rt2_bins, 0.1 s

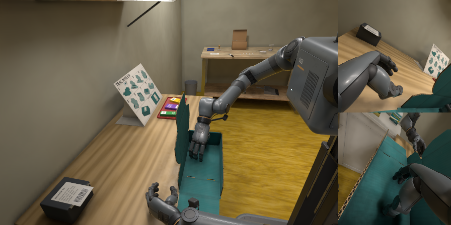R 449 -19 898, 2 0 -100, 23 97 1, 75, tips 17 -1 123, 28 92 125, 6 91 124, -17 93 121. L 561 246 938, 11 -95 -29, -99 -11 -2, 39, tips 16 -19 123, 26 -75 124, 6 -75 125, -15 -75 121. Base. Camera 417 685 1506, 22 -85 -49, -97 -22 -4

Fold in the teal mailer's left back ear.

0 128 128 128 128 128 128 50 128 128 128 128 128 128 128 129 128 128 128 128 130 128 128 127 128 128 151 128 128 128 128 128 128 128 128 128 128 128 128 128 128 128
